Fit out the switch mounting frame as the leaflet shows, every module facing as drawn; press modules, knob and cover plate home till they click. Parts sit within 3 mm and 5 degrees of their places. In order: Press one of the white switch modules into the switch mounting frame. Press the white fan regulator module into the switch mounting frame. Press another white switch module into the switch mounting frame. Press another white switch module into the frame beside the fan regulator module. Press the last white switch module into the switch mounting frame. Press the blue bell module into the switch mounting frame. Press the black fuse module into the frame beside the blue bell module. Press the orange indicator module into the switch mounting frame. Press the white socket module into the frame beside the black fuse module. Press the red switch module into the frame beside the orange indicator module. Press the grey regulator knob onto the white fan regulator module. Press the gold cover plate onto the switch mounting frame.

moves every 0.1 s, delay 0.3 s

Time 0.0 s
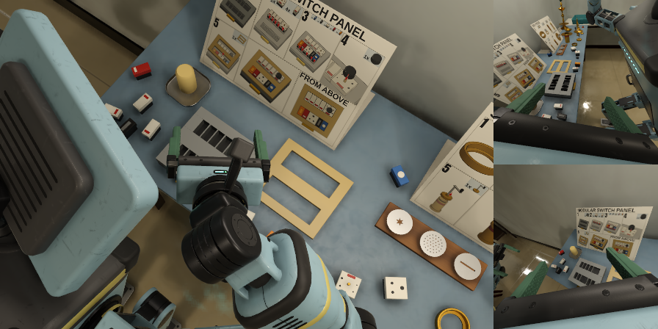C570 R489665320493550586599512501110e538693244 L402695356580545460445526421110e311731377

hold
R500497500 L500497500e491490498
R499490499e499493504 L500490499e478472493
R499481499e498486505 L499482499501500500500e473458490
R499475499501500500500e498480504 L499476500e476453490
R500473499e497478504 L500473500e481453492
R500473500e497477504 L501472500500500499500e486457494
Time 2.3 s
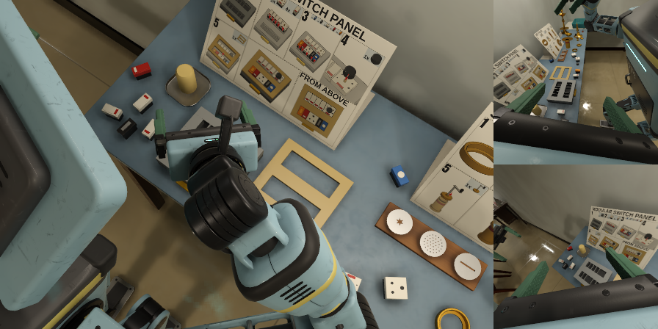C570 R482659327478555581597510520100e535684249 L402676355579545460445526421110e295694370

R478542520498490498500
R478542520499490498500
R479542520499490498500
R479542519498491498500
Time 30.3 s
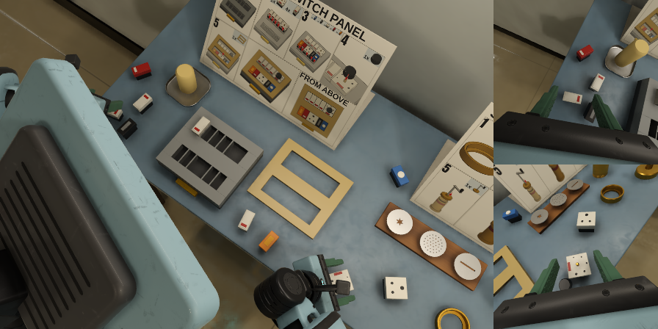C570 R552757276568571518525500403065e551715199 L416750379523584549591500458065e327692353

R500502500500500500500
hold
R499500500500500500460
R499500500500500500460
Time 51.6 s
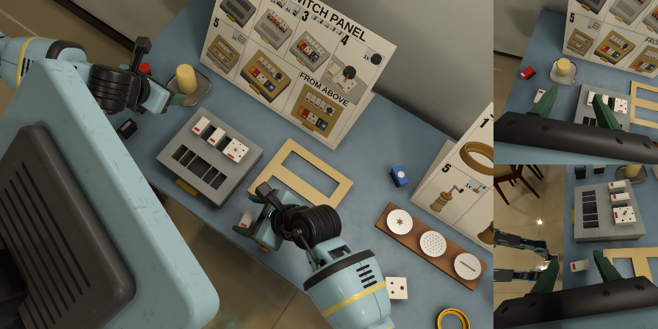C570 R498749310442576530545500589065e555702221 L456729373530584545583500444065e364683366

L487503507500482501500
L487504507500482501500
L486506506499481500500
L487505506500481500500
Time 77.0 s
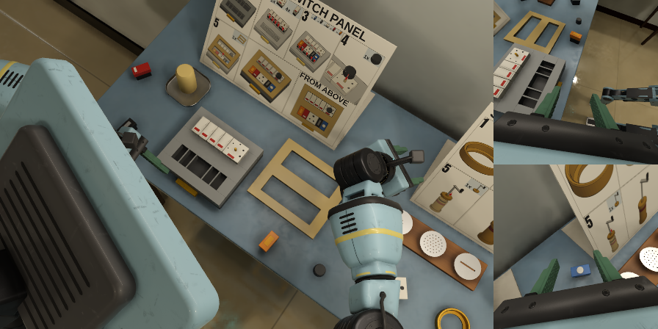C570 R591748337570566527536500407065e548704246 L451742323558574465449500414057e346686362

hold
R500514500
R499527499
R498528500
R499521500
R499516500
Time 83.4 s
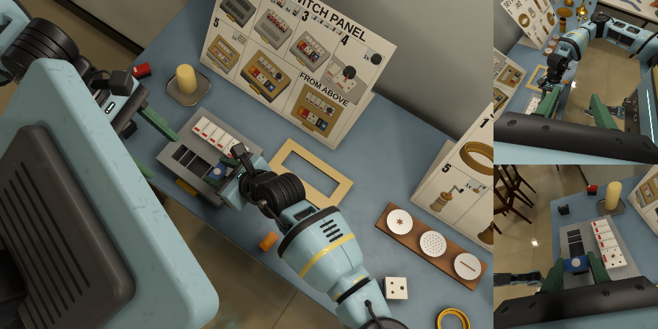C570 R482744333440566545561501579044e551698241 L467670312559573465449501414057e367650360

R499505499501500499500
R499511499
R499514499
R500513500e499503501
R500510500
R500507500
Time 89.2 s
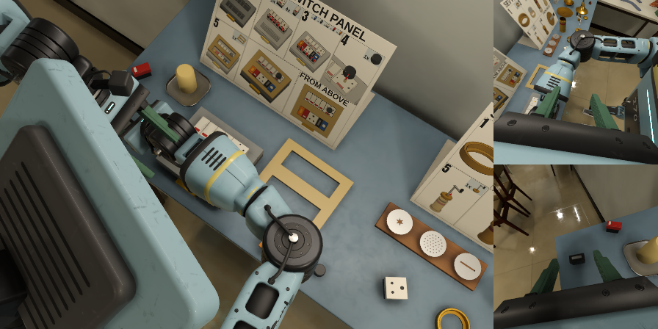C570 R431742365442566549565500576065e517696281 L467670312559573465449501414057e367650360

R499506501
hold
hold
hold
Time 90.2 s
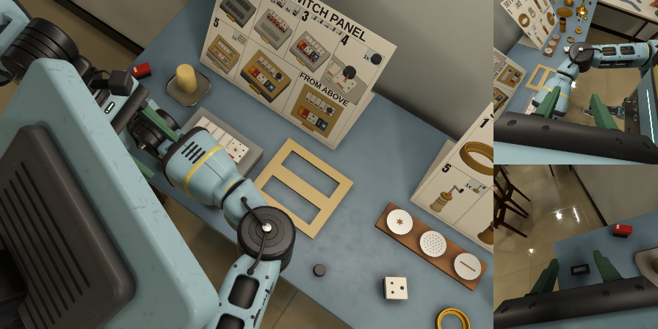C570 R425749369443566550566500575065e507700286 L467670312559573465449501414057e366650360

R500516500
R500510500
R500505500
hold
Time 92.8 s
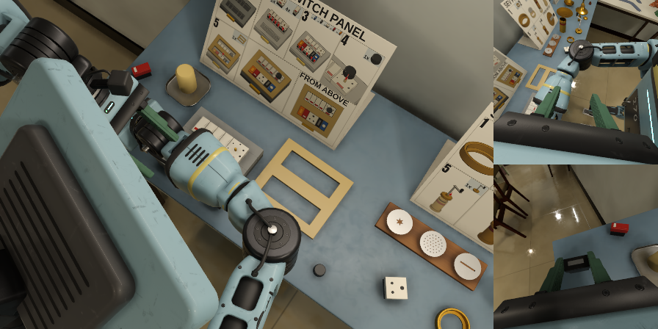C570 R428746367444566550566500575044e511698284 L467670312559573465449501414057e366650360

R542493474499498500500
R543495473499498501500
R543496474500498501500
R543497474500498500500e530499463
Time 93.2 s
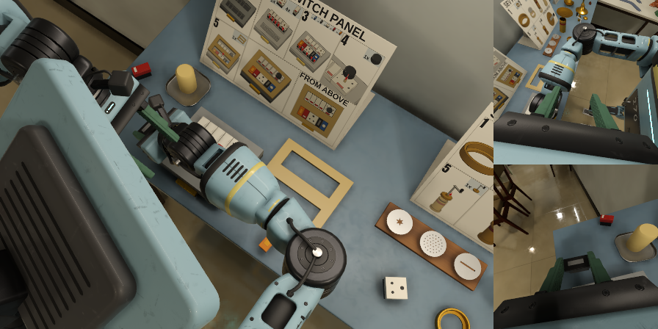C570 R447740355442565549564500577044e532694270 L467670312559573465449501414057e366650360

R543501474499498500500e526499463
R540505475499498500500
R529512482
R516517491500499500500
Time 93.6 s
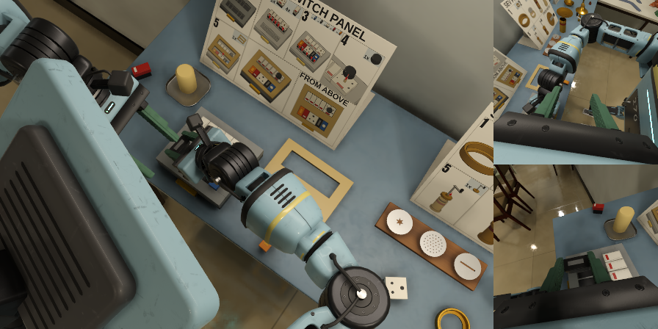C570 R464738345441565547562500578044e543694258 L467670312559573465449501414057e366650360

R506513497500499500500
R502506499
R501502500
hold
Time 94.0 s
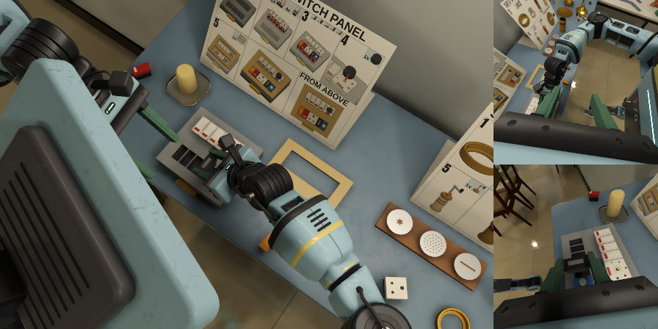C570 R476743337440565546561501579044e549697247 L467670311559573465449501414057e366650360

hold
hold
hold
R499504500
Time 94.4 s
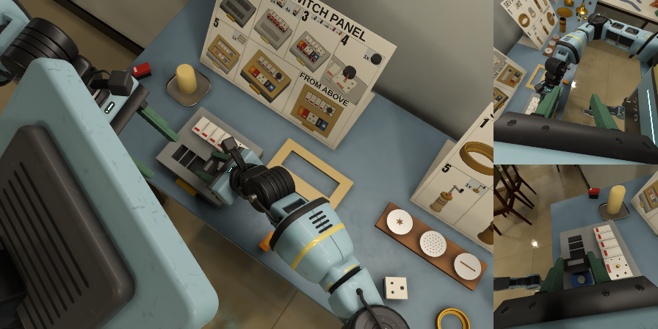C570 R477745337439565545560501580044e549698246 L467670312559573465449501414057e366650360

R499509500501500499500
R500513500
R500513500
R500511499
R500508499
R500506500
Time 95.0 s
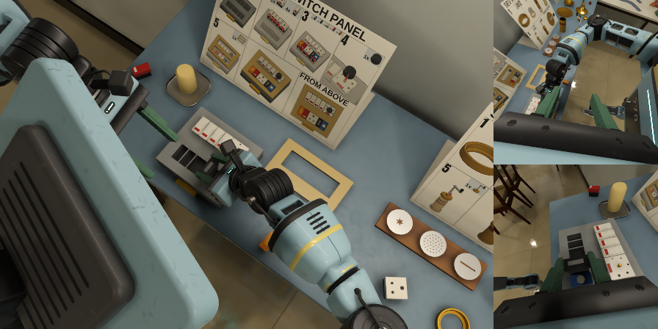C570 R477748337440566546560499580044e548700246 L467670312559573465449501414057e366650360

R500505500
R500505500
R500505500
hold
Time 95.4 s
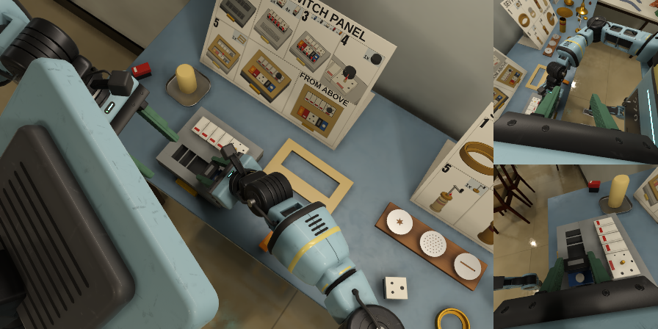C570 R477752337440565546560499580044e548702246 L467670312559573465449501414057e366650360

hold
hold
R500505500
R500508500
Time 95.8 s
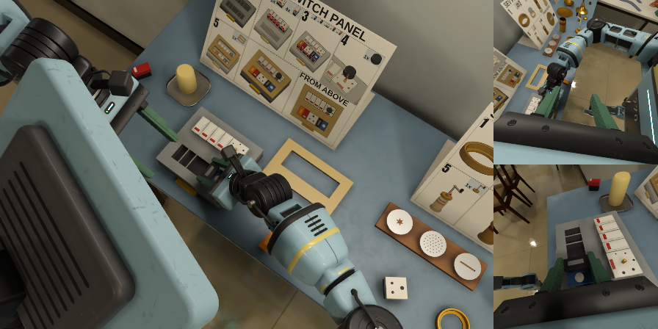C570 R477753337440565546560499580044e548703246 L467670312559573465449501414057e366650360

R500510500
R500510500
R500511500
R499513500
R499512500499500499500
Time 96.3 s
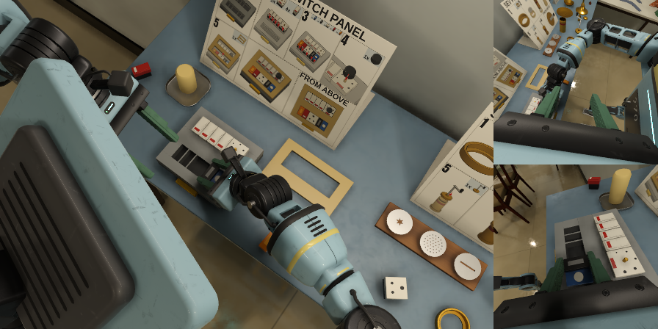C570 R477755337440565546560499580044e547705246 L467670312559573465449501414057e366650360

R500511500
R500512500
hold
hold
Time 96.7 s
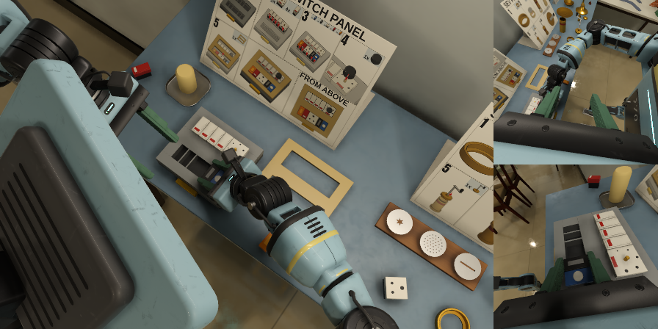C570 R477757337440565547561499580044e547706246 L467670311559573465449501414057e366650360

R499505500
R499500500e501494503
R499499500
hold
hold
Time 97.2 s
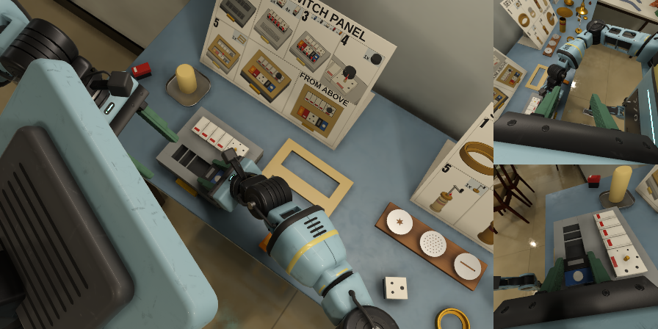C570 R477757337440565546561499580044e547705246 L467670312559573465449500414057e366650360

hold
R500499500500500500514
R500499500500500500513
R500499500
hold
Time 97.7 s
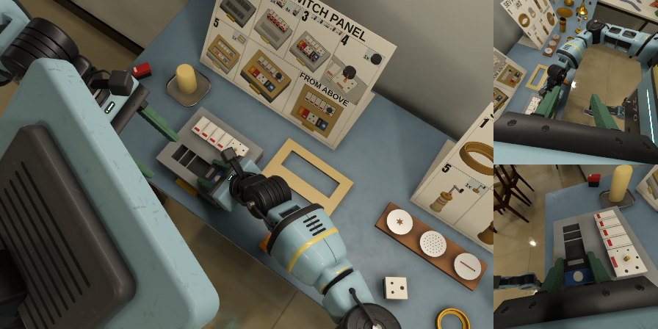C570 R477757337440566546561499580044e547704246 L467670312559573465449501414057e366650360

hold
hold
R500491500
R501483500500501500500
R504481498500508500500
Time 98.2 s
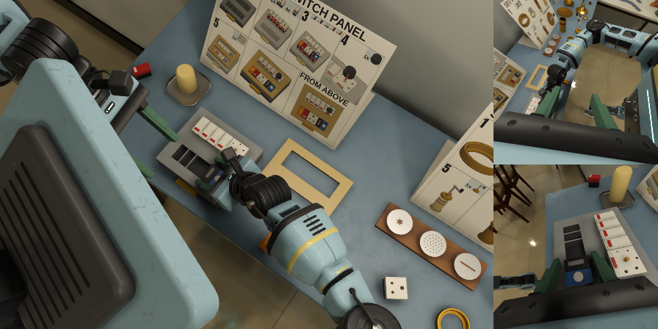C570 R477756337440566546561499580057e547704247 L467670312559573465449501414057e366650360

R508484496499515500500
R512486493499518500500
R516489491500518500509
R520492489500519500500
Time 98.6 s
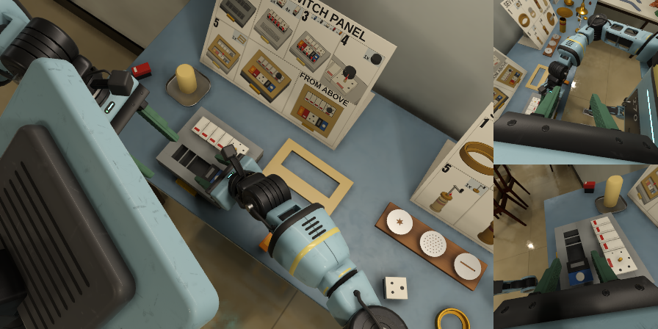C570 R478749336446566552570499572057e550698244 L467670312559573465449501414057e366650360

R523494488499519500500
R525495486499519500500
R527496485499519500500e506506475 L501502500
R529497484499519500500e505503475 L508512498500502500500
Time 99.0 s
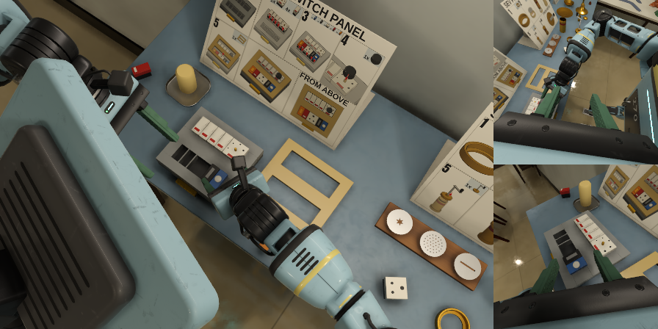C570 R486745332461566564585499552066e553698237 L467670312559573465449501414057e366650360

R530497483500519500500e504503475 L516523495499504500500
R531498482500518500500 L522534493499504500500
R533498481499518500500 L525541491500503500508
R534498481499519500500 L527543490500503499500
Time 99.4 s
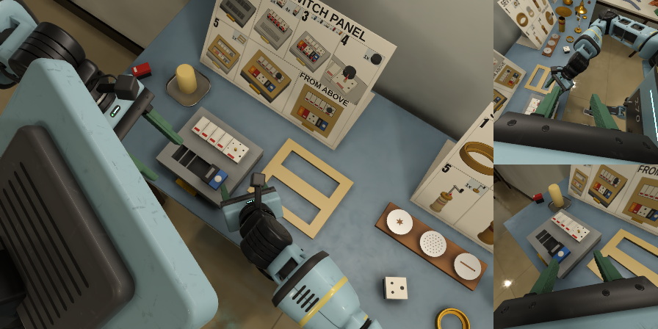C570 R498743325481567572597500526066e555700226 L470673311558573464447500415057e368651361

R534499480499519500500e502497477 L527543491e528515502
R535499480499519500500e502495478 L526543491500502499500e528515501
R535499479499518500500e501494477 L526543491500503499500e529517500
R535499479499518500500 L526544491499503500500
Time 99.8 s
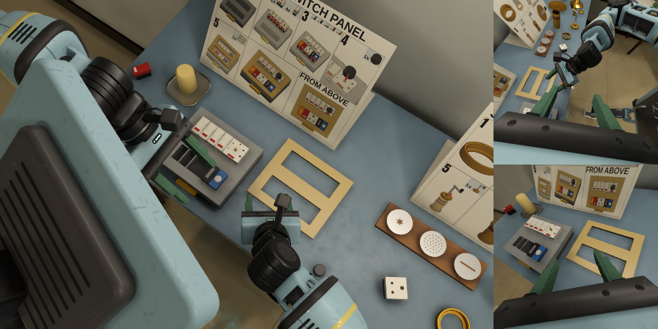C570 R512742316502567574600500497066e556701215 L481691307556572460442500418065e379658363

R536499479499519500500 L527543491499502500500
R536499479499519500500 L526544492500502499500
R536499479500519499500 L526543492500502499500
R535499479500519500500 L525544492500502500500
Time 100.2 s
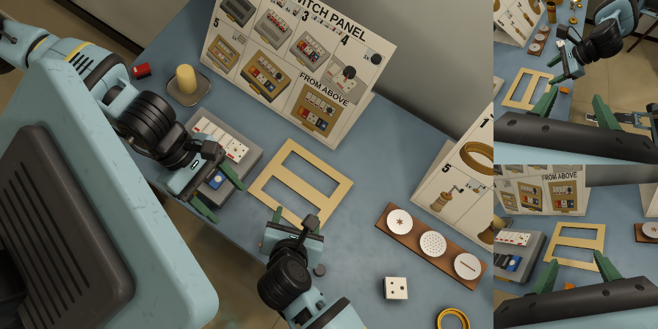C570 R528742307522568570595500470066e557699204 L492710303555572457439499421065e392665363

R535499479499519500500 L525544492500502500500e527526490
R535500479499519500500e499492488 L523545492500503499500e525527489
R534500479499518500500 L521544493500503499500
R533500480499518500500 L514537496500502499500
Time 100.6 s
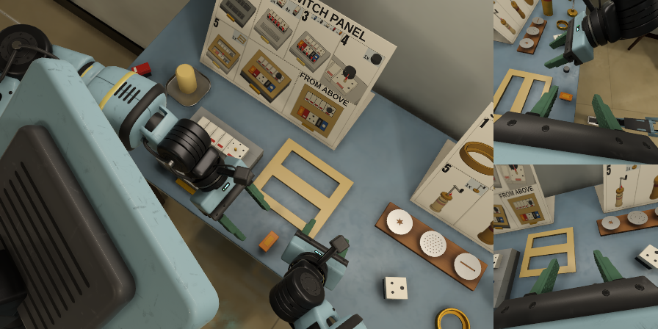C570 R544741297541569560582500443066e556697196 L503730298553571455436499423065e405678360

R532501481500519500500 L507527498500501500500
R531500481500519500500 L503515500500501500500
R529501481499519500500 L501507500
R528502483499519500500
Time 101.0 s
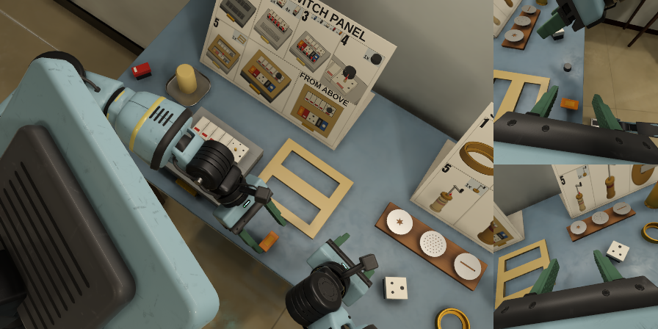C570 R559741288556569546563500423066e555695192 L511747296552571452433500426065e414690355

R526503484500519501500
R523504485500518501500e501500506
R520505487500518500500e502501509
R517507489500519500500e502504512
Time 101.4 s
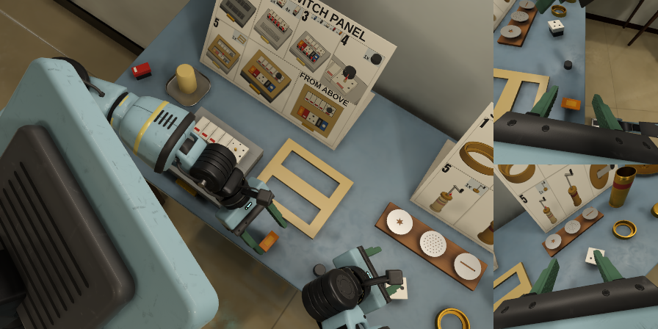C570 R571742280566570527538500408066e555695191 L512750296552571452432500426065e415693354

R514510490499518500500
R509511494499515500500
R504510497500511500500
R501505499500506500500
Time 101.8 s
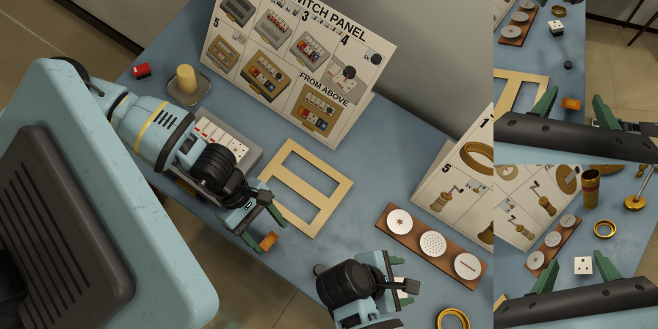C570 R580745274571570508511500401066e556696194 L512750296552571452432500426065e415693354

hold
R500500500
hold
L500503500
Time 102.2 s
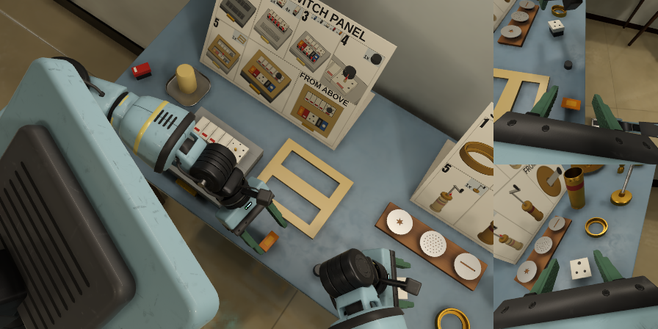C570 R581748273571571498497500400066e556698199 L512750296552571452432500426065e415693354

L500514500
L500526501
L500527501
L500522501
L499516500
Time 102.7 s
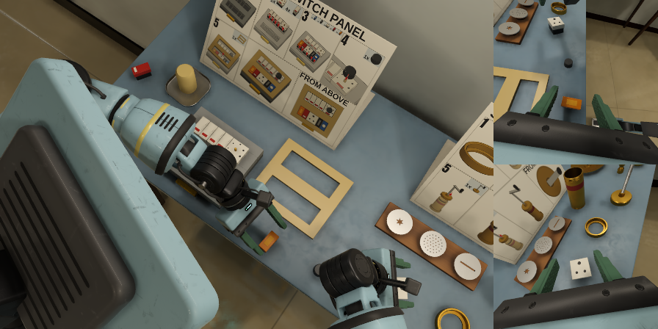C570 R581748272571571498497500400066e556699199 L512754296552571452432500427065e415695354

L499511500
L500505500
hold
hold
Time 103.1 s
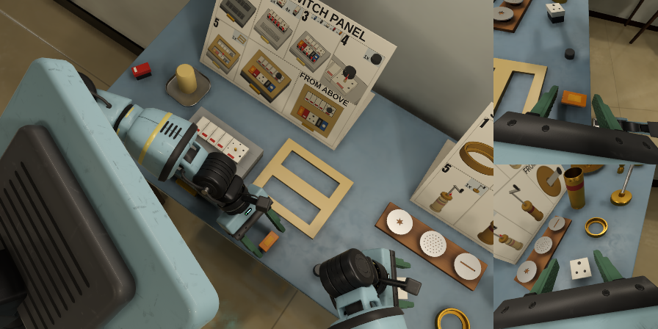C570 R581748272571571498497500400066e556699199 L511763296552571452432500427065e415701352

L500500500500499500460
L500500500500499500460
L500500500500500500460
L500500500500501500460
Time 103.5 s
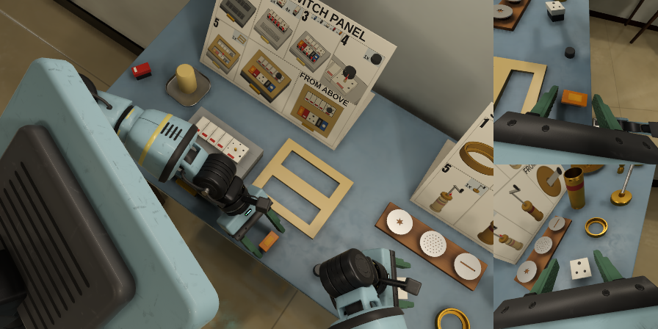C570 R581748272571571498497500400066e556699199 L511763296552571452432500426064e415702352

L500500500500500500490
L500500500500500500490
L500497500500500500490
L500490500
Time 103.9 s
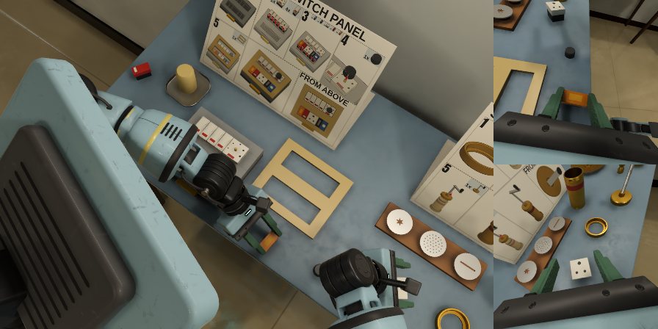C570 R581748272571571498497500400066e556699199 L511763296552571452432500426044e415702352

L500480500
L500471500e500479505
L500474500
L500487500
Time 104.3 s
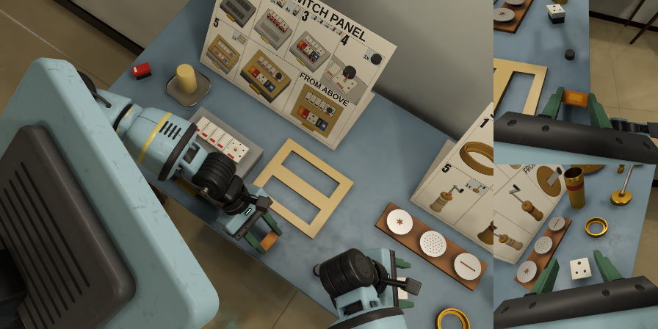C570 R581748273571571498497500400066e556699199 L511760296552571452433500426044e415701352

hold
hold
hold
L495489505
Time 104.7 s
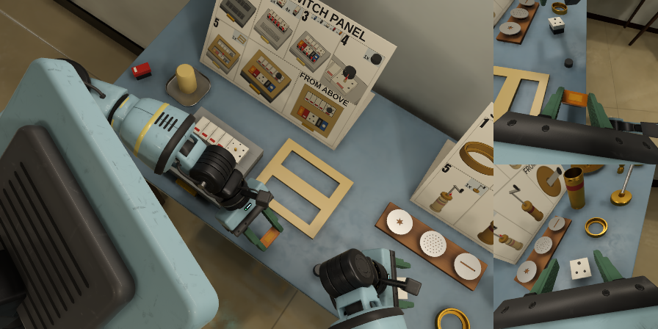C570 R581748273571571498497500400066e556698199 L511752296552571452433500426044e415694354

L488479511500499500500
L478478522
L470484530500498500500
R500500500 L466489535
L464492535500499500500e455495515
